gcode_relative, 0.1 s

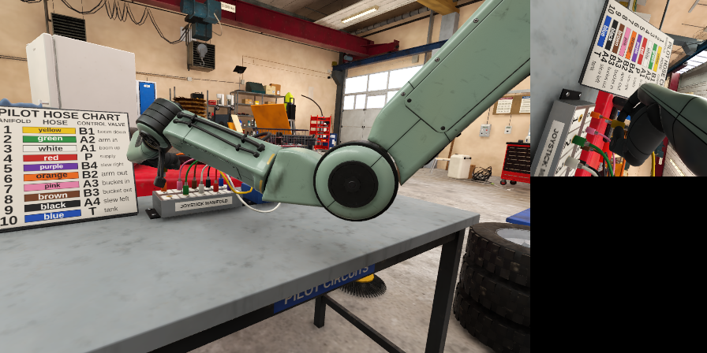R 830 139 993, 51 -74 -43, 84 54 6, 1, tips 22 41 128, 25 68 130, 8 54 75, -13 52 67. Camera 133 435 1100, 71 -68 -18, -69 -73 4

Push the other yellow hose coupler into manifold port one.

G91 G1 X2.6 Y-2.7 Z-12.5 A-0.6 B-0.3 C0.3 S0.0
